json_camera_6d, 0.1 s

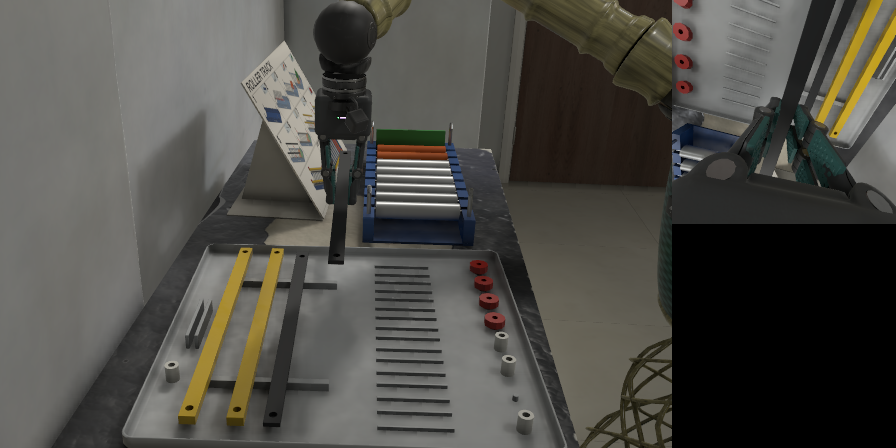R 9 -55 1108, -2 91 41, -100 -3 3, 20. Base. Camera 1335, 1 -91 -41
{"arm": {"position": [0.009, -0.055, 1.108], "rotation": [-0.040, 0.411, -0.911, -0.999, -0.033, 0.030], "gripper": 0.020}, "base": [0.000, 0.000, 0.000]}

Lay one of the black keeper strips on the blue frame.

{"arm": {"position": [0.020, -0.081, 1.156], "rotation": [-0.041, 0.416, -0.908, -0.999, -0.028, 0.033], "gripper": 0.000}, "base": [0.000, 0.000, 0.000]}
